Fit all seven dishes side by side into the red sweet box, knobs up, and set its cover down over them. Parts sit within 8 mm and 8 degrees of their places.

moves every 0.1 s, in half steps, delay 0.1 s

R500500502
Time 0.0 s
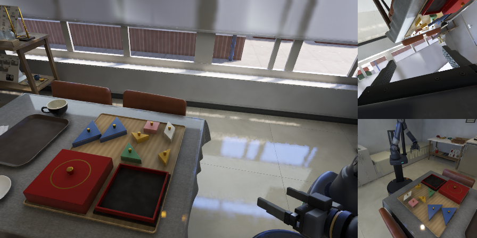C536 R566619336448540575415476453110e625525329

hold
R502498508498504500500
R501498516496508499500
R501498524492512500500
R502498530490518500500
R503498538488524500500
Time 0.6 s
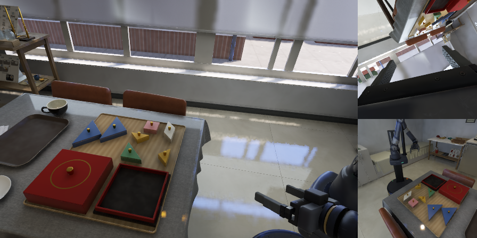C536 R566619340453544577412474461110e625524331

R504498544485530499500
R505496550482534499500
R508496553478536502500
R511496557476540503500
R513494557474544505500
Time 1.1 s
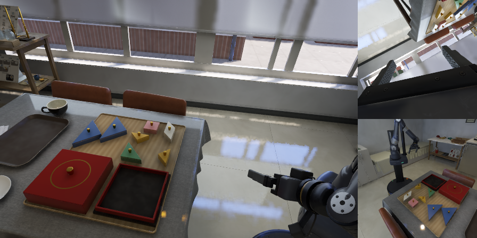C536 R567618351475555579405471490110e625522340

R515492558473546505500
R515490556471548508500
R514488554470548512500
R516484554470550514500
R516480552468550516500
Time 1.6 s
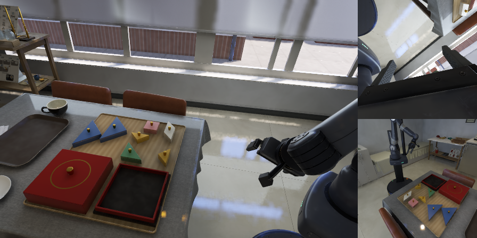C536 R570616366503575566413469539110e630519351

R512476551469550518500
R510472551469550520500
R509468547470550524500
R509464547473548528500
R507460548477544527500
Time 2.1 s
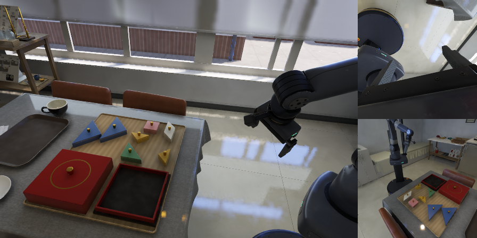C536 R573608381512594533453476585110e642518357

R505456548479542528500
R505452550479542530500
R507450549483538530500
R507448548487536529500
R508450543489532529500
